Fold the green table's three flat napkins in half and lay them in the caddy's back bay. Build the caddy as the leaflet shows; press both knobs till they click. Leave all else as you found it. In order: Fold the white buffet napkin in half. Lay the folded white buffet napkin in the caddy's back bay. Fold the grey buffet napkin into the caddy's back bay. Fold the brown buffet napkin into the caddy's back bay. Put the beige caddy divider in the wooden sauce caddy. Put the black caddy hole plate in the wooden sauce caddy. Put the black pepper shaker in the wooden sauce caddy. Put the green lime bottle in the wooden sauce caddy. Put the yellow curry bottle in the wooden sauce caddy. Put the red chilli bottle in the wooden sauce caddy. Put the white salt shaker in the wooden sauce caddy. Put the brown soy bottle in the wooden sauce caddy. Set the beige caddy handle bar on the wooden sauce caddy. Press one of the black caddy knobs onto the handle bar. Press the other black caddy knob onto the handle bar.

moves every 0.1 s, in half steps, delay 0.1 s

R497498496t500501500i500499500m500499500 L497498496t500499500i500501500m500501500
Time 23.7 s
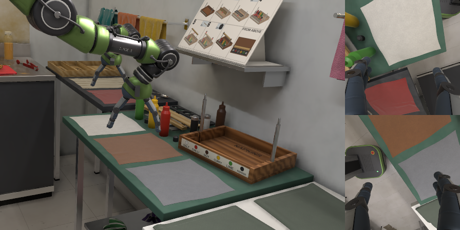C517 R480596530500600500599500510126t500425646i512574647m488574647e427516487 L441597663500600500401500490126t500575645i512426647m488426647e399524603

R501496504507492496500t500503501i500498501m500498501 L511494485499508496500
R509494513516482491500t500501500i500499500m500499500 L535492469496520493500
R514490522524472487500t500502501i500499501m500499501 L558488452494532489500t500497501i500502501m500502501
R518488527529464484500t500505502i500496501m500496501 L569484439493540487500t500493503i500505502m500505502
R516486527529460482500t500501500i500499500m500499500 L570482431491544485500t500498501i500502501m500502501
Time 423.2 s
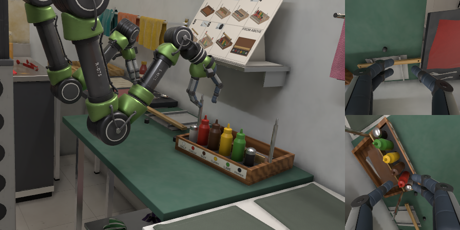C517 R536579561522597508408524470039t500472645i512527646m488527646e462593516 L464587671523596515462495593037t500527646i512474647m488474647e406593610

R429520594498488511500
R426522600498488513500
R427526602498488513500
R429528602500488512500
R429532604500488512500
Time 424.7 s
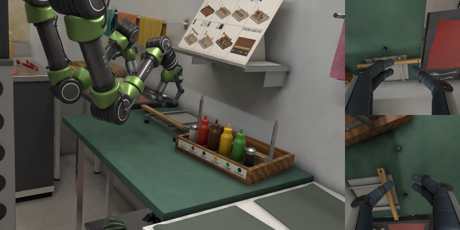C517 R506600623498600508414502448039t500472645i512528646m488527646e460586539 L464587671523596515462495593037t500527646i512474647m488474647e406593610

R506558613501494506500
R508562611503494504500
R511566608503496504500
R515570605
R517572597502498502500
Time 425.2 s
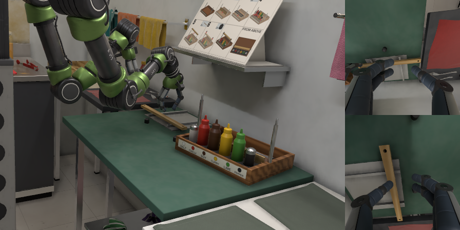C517 R508612645493600507417498445039t500472645i512528646m488527646e463578552 L464587671523596515462495593037t500527646i512474647m488474647e406593610

R514568573
R509560545
R504548520
R503538505
R502528500
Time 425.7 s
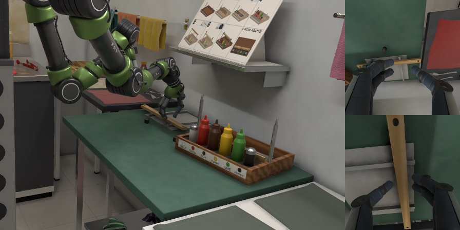C517 R510624657492599507417498444039t500472645i512528646m488527646e466569562 L464588671523596515462495593037t500527646i512474647m488474647e406593610

R502520498
hold
hold
hold
hold
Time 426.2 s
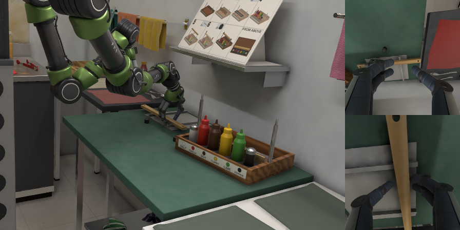C517 R510628657493599508417498444039t500472645i512528646m488527646e467569563 L464588671523596514462495593037t500527646i512474647m488474647e406593610

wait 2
R497500496t500504500i500496500m500496500
Rt500512500i500488500m500488500
hold
Rt500505500i500496500m500496500
Rt500506497i500496498m500496498
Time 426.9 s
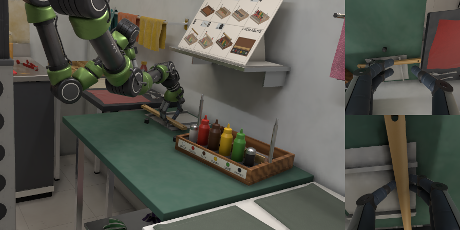C517 R510628657493599508417498444023t500480646i512520647m488520647e466569562 L464587671523596514462495593037t500527646i512474647m488474647e406593610

R499500496t500515493i500489495m500489495
Rt500523489i500482493m500482493
Rt500521490
Ri500482493m500481493
hold
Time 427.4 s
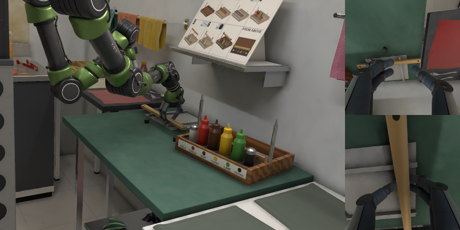C517 R510628657493599508417498444020t500482644i512519646m488519646e466569562 L464587671523596514462495593037t500527646i512474647m488474647e406593610

Rt500520491
hold
R500494498
R500488498502500502500
R499480496
R498474492505500503500
R496462482504500501500
R492444469506502499500
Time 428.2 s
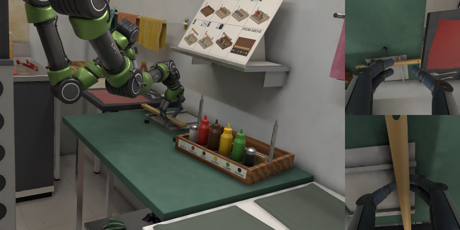C517 R510625657492599509417498444020t500482644i512519646m488519646e466570562 L464587671523596514462495593037t500527646i512474647m488474647e406593610

R485430454507504495500
R476428440509508492500
R474428430506508491500
R475430423506510491500
R485426425504508491500
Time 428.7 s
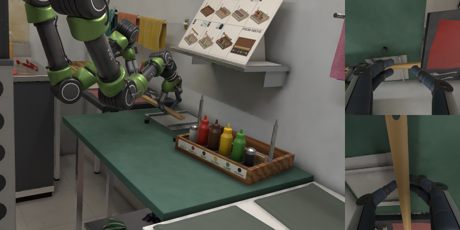C517 R507614649496599514415504447020t500482644i512519646m488519646e462578553 L464587671523596514462495593037t500527646i512474647m488474647e406593610

R494424430504506491500
R503418434505504493500
R510416437505504493500
R514414438505502495500
R518416437505502495500
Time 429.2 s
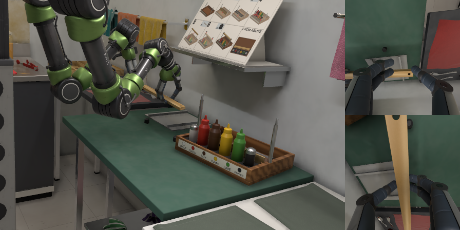C517 R506598635503598518414511451020t500482644i512519646m488519646e459584545 L464587671523596514462495593037t500527646i512474647m488474647e406593610

R522418436
R526420436
R530422435
R532426435500498500500
R534432436500496500500
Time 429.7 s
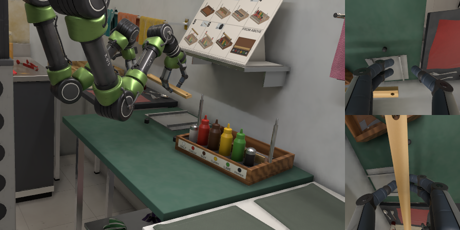C517 R511583623505598520413514452020t500482644i512519646m488519646e462584543 L464587671523596514462495593037t500527646i512474647m488474647e406593610

R533440438
R528452447500496500500
R522464459500496500500
R515476471
hold
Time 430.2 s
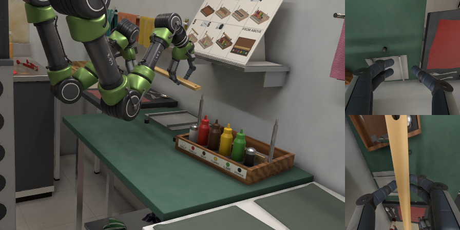C517 R516573613504598520415514450020t500482644i512519646m488519646e467583542 L464587671523596515462495593037t500527646i512474647m488474647e406593610

hold
R501496496t500519492i500481493m500480492
hold
hold
B500498500
B499490500
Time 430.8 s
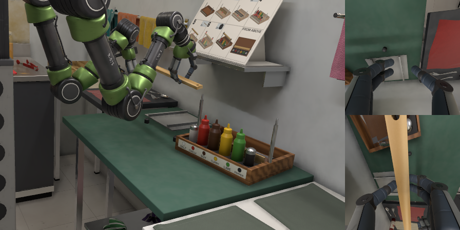C517 R517572612504598520415514449020t500482644i512519646m488519646e468583542 L464587671523596515462495593037t500527646i512474647m488474647e406593610

B497479500
B496467500
B495457500
B494447501
B493440501
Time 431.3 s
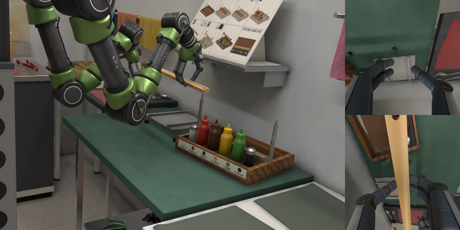C517 R523572598504598520415514449020t500482644i512519646m488519646e473583531 L470587657524596514462495593037t500527646i512474647m488474647e411593599

B493435500
B492432500
B492430500
B492430501
B492432500
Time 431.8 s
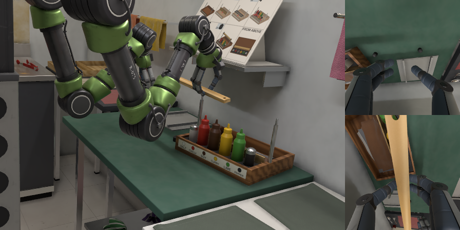C517 R538572568504598520415514449020t500482644i512519646m488519646e487583501 L485587627523596515462495593037t500527646i512474647m488474647e425593569

B492436500
B493442500
B495450500
B496459500
B497470500
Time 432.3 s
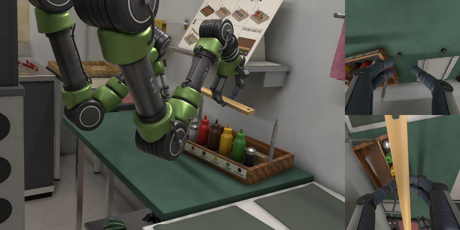C517 R551572540504598520415514449020t500482644i512519646m488519646e501583472 L498587599523596515462495592037t500527646i512474647m488474647e438593540

B498481500
hold
hold
hold
hold
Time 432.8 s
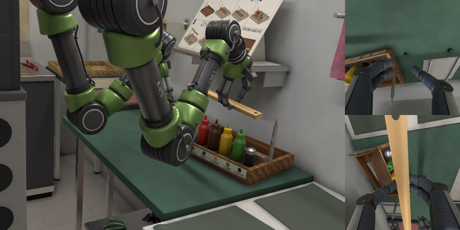C517 R554572534504598520415514449020t500482644i512519646m488519646e505583464 L501587593523596515462495592037t500527646i512474647m488474647e442593532

hold
hold
hold
hold
hold
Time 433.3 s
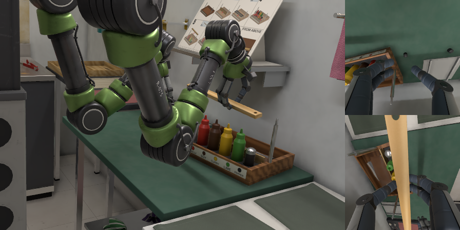C517 R554572534504598520415514449020t500482644i512519646m488519646e505583465 L501587593523596515462495592037t500527646i512474647m488474647e442593532

R505500507498498502500
R516502517497494505500
R531506533493490507500
R540508545492486510500
R547510554492484510500
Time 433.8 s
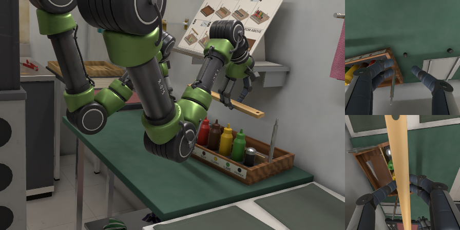C517 R556573537501598518416511446020t500482644i512519646m488519646e506581466 L501587593523596515462495592037t500527646i512474647m488474647e442593532

R548512558492484510500
R551512559494486509500
R551512559494486509500
R551512559494488509500t500518493i500481492m500480491
R550514557495488507500
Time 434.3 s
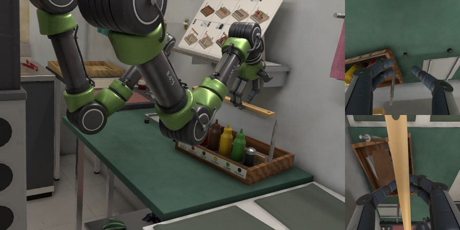C517 R566576549493599511422501437020t500482644i512519646m488519646e515573474 L501587593523596515462495592037t500527646i512474647m488474647e442593532

R545514552495490507500
R540512545497492505500
R531508535
R522506526500496502500
R513502516
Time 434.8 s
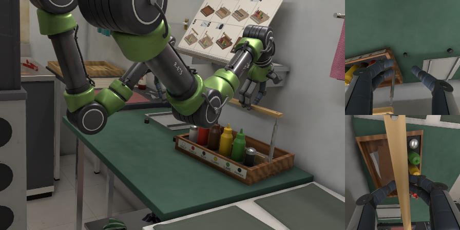C517 R574578559488599507426496433020t500481645i512518645m488518645e521563481 L501587594523596515462495592037t500527646i512474647m488474647e442593532

hold
Rt500520492i500483494m500481493
hold
hold
hold
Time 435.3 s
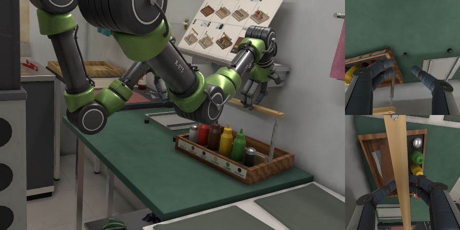C517 R575579560487599508426496432020t500481645i512518645m488518646e523561482 L501587593523596515462495592037t500527646i512474647m488474647e442593532

R499502496
R499504496
R499506496
R500506498
R500508498
R498508498
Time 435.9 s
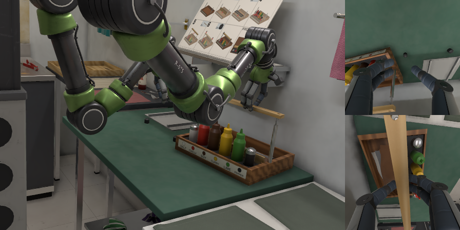C517 R576580560487599508426496432020t500481645i512518645m488518646e522561482 L501587593523596515462495592037t500527646i512474647m488474647e442593532

R497510496
R497510496
R499510496
R500510498500500500500
R500512498
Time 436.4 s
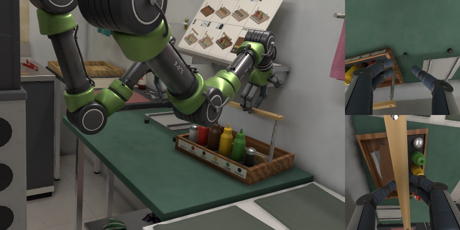C517 R575582560487599508426496432020t500481645i512518645m488518646e522562481 L501587593523596515462495592037t500527646i512474647m488474647e442593532

R500512498
R500512498
R500510498
R500510498
R500508498
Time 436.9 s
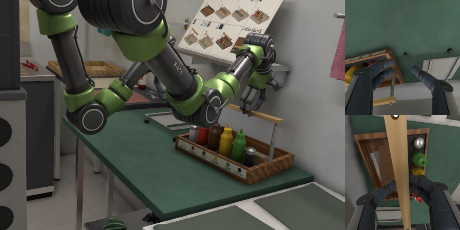C517 R575584560487599507426496432020t500481645i512518646m488518646e522563481 L501587593523596515462495592037t500527646i512474647m488474647e442593532

R500508498
R500506498
R500506498
hold
hold
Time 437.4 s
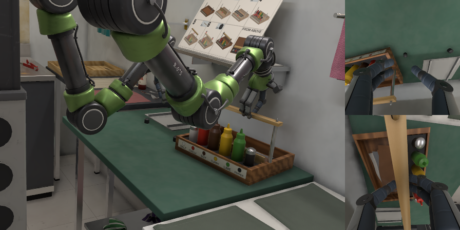C517 R575586560487599507426496432020t500481645i512519646m488518646e521564480 L501587593523596515462495592037t500527646i512474647m488474647e442593532

hold
R500502498t500510496i500491497m500490496
Rt500499500i500499500m500499500
Rt500498500i500501500m500501500
Ri500502500m500502500
Ri500501500m500501500
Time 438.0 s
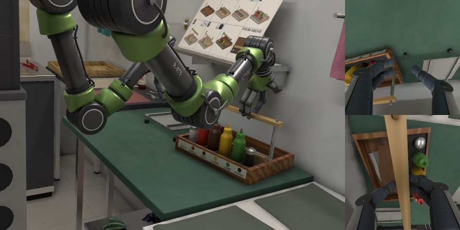C517 R575586560487599508426496432023t500480645i512520646m488520646e521564480 L501587593523596515462495592037t500527646i512474647m488474647e442593532

Rt500498500i500502500m500502500
Rt500497500i500503500m500503500
hold
Rt500498500
Rt500498500m500501500
R499488496t500496500i500503500m500503500
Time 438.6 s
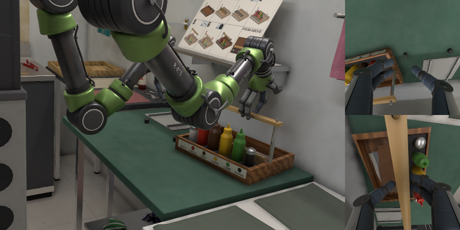C517 R576587560487599508426496432030t500476645i512524646m488524646e521564480 L501587593523596515462495592037t500527646i512474647m488474647e442593532

R499474496t500496500
R498454490500502500500t500497501i500503501m500503500
R499438476500506500500t500498501
R499436453500512500500
R500448429500518500500
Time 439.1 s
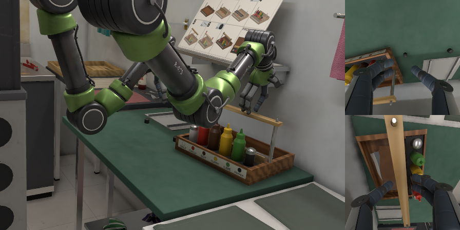C517 R575580559488599508425496434039t500471646i512528647m488527646e522563481 L501587594523596515462495592037t500527646i512474647m488474647e442593532

R500464408500524500500
R504478397498528500500
R505488393498532500500
R509494392496534501500
R511498394496536499500
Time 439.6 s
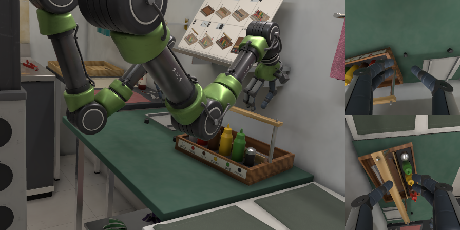C517 R576574542489599510415496447039t500471646i512528647m488528646e522568475 L501587593523596515462495592037t500527646i512474647m488474647e442593532

R513498393494538499500
R516498395493540497500
R516498397491542496500
R517498401491542496500
R516498405491542496500
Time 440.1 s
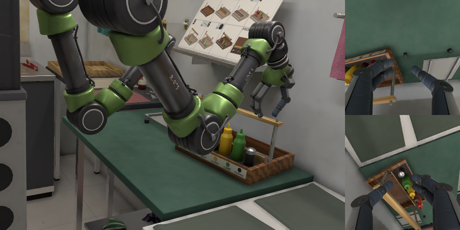C517 R579574522493599509404496471039t500471646i512528647m488528646e521575466 L501587593523596515462495592037t500527646i512474647m488474647e442593532

R519498409489540496500
R520498415489540494500
R519500421489538494500
R519500431489536494500
R515498444491530496500
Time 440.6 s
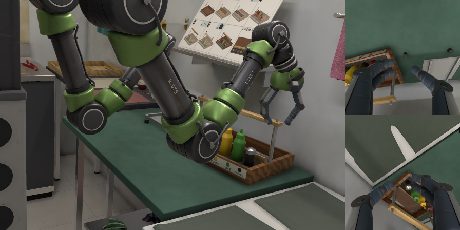C517 R583574505498600504400498497039t500471646i512528647m488528646e520578461 L501587593523596515462495592037t500527646i512474647m488474647e442593532

R512498457493522497500
R507498472496514499500
R503498483498508498500
hold
R499498496
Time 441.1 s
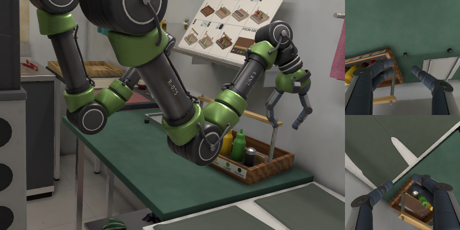C517 R585574498500600500401500510039t500471646i512528647m488528646e521578460 L501587593523596515462495592037t500527646i512474647m488474647e442593532

hold
hold
L493500516
L489502535
L480508565498498500500
L474514587498498502500
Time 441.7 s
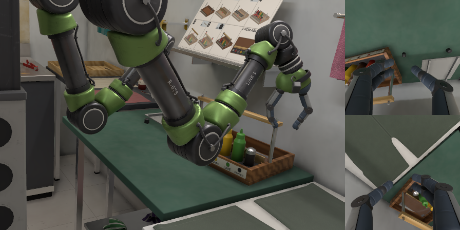C517 R585574498500600500401500510039t500471646i512528647m488528646e521578460 L500588596523596515462495592037t500527646i512474647m488474647e442593533

L469520602498498502500
L469524608498498502500
L469528608498498502500
L469532608498496502500
L469536608
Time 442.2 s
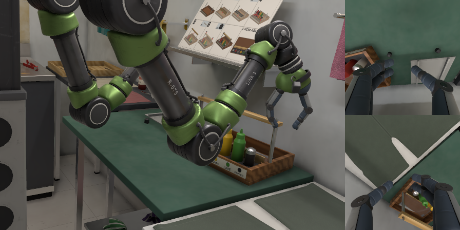C517 R585574498500600500401500510039t500471646i512528647m488528646e521578460 L495592616521597513461496592037t500527646i512474647m488474647e443591541

L470538608498496502500
L470540606
L472542605498498502500
L474546603500496502500
L476550603500496502500
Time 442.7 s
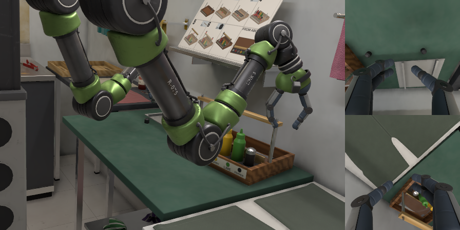C517 R585574498500600500401500510039t500471646i512528647m488528646e521578460 L490600637520597511459498591037t500527646i512474647m488474647e443588550

L477558598500496502500
L479566588498498502500
L479572569
L483572548
L487562527
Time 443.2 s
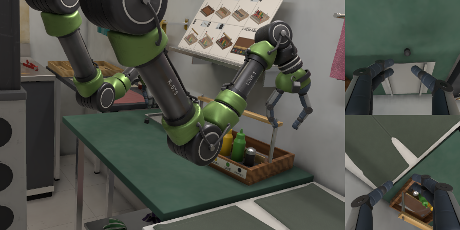C517 R585574498500600500401500510039t500471646i512528647m488528646e520578460 L485612655518598510458499591037t500527646i512474647m488474647e443583560

L491548514
L495528505
hold
hold
hold
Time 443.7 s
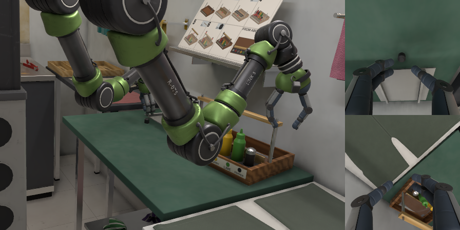C517 R585574498500600500401500510039t500471646i512528647m488528646e520578460 L484620658518598510458498591037t500527646i512474647m488474647e442583560

hold
hold
hold
hold
L501496496
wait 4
L500508498t500499500i500501500m500501500
L502518498502498500500
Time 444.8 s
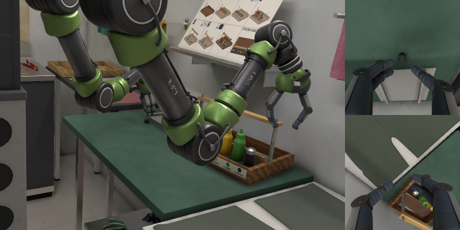C517 R585574498500600500401500510039t500471646i512528647m488528646e521578460 L484620657518598510458498591037t500527646i512474647m488474647e442583560

L502530498t500496499i500503499m500503499
L502536498t500497500i500503500m500503500
L500536498t500497500i500502500m500502500
L499534496i500502500m500502500
L499528496t500497500i500502500
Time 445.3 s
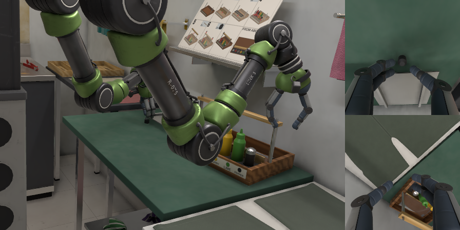C517 R585574498500600500401500510039t500471646i512528647m488528646e521578460 L485626657518598511457497590030t500524645i512477647m488477646e442584559

L500520498t500499500m500502500
L500512498t500497499i500502499
L498506498t500501500i500501500
Lt500501500
hold
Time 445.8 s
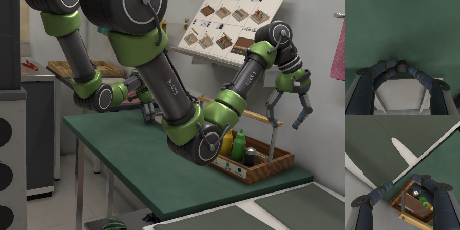C517 R585574498500600500401500510039t500471646i512528647m488528646e521578460 L485630657518598511457497590025t500521645i512479646m488479646e442584559

L500498498
Lt500496500i500504500m500504500
hold
Lt500496500i500505500m500504500
Lt500496500i500505500m500504500
Lt500496500i500505500m500504500
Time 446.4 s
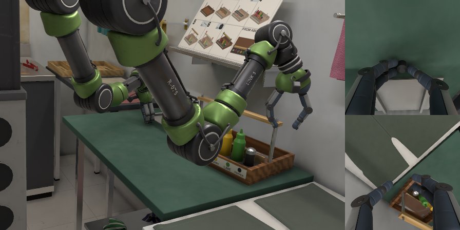C517 R585574498500600500401500510039t500471646i512528647m488528646e521578460 L485630657518598511457497590020t500519645i512482646m488482646e442584559

Lt500498500i500502500m500504500
Lt500501500i500500499m500505500
Lm500505500
Lt500496499i500503499m500501499
Lt500493498i500505499m500501499
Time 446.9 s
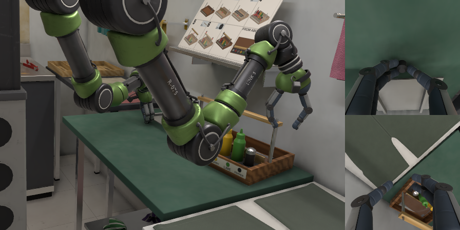C517 R585574498500600500401500510039t500471646i512528647m488528646e521578460 L485630657518598511457497590016t500518646i512484646m488487647e442584559

Lt500495499i500503500m500499499
Li500503499m500501499
Lt500496499i500504499m500503499
hold
Li500505499
